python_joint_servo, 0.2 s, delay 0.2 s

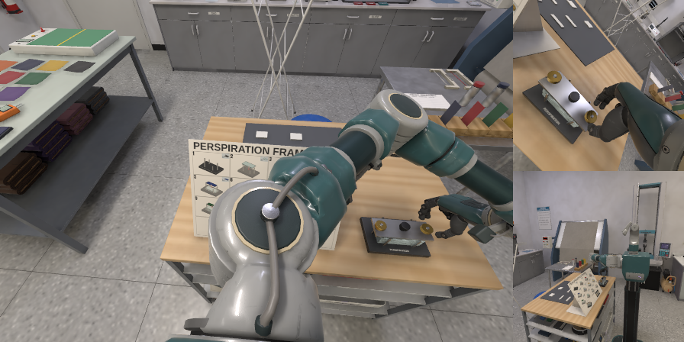R joints 99 128 98 83 119 101 42, -400 -375 101, -2 1 -100, 26 -97 -1, 38, tips 15 20 124, 24 73 125, 6 74 125, -10 40 66, -21 39 59. Torso joints 722. Base. Head -86 50. Camera 52 -82 639, 5 -64 -77, -100 -7 0
arm.servo_j([1.725, 2.237, 1.708, 1.440, 2.074, 1.768, 0.733])
arm.gripper.move(0.038)
arm.move_thumb(0.015, 0.020, 0.124)
arm.move_index(0.024, 0.073, 0.125)
arm.move_middle(0.006, 0.074, 0.125)
arm.move_ring(-0.010, 0.040, 0.066)
arm.move_little(-0.021, 0.039, 0.059)
torso.move(0.722)
base.move(0.000, 0.000, 0.000)
head.move(-1.498, 0.874)

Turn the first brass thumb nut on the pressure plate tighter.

arm.servo_j([1.742, 2.257, 1.717, 1.406, 2.077, 1.756, 0.731])
arm.move_thumb(0.016, 0.020, 0.124)
arm.move_index(0.023, 0.074, 0.125)
arm.move_ring(-0.010, 0.040, 0.065)
head.move(-1.496, 0.874)
